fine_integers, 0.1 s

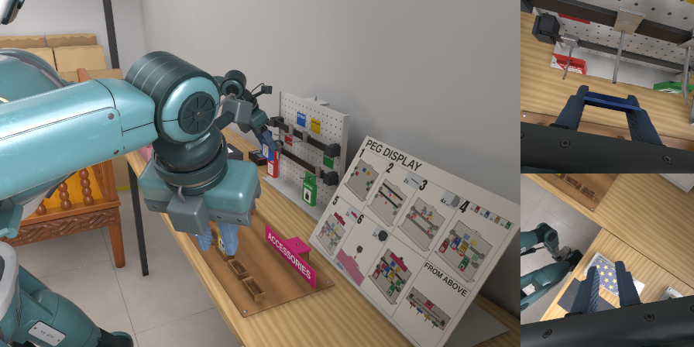R 306 -354 308, 25 34 -91, 79 -61 -1, 22. L 646 303 173, 49 4 -87, 9 -100 0, 49. Base. Camera 196 -765 574, 34 85 -39, 93 -37 0
30642,-35394,30762,-25976,-12644,-5579,2214,64613,30336,17316,-30173,-1350,-7861,4921,0,0,0

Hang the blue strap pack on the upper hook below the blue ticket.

30622,-35377,30775,-25975,-12645,-5581,2214,65601,30381,17119,-30260,-1385,-7826,4638,-7,17,0
